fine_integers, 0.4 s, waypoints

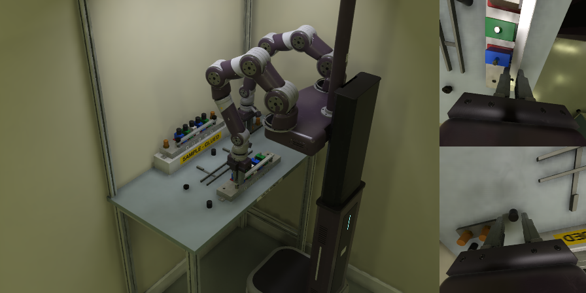R 452 -136 55, -1 0 -100, 8 100 0, 38. L 223 223 68, 1 0 -100, -100 0 -1, 16. Base. Camera -790 1575 1382, 53 -64 -56, -77 -64 0
45212,-13614,5485,-1200,-31323,22,3797,22341,22278,6760,-22155,22134,-107,1561,0,0,0

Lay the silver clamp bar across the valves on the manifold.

45182,-13619,5494,-1201,-31324,24,3797,22590,22325,6598,-22447,21943,-128,8,15,13,0
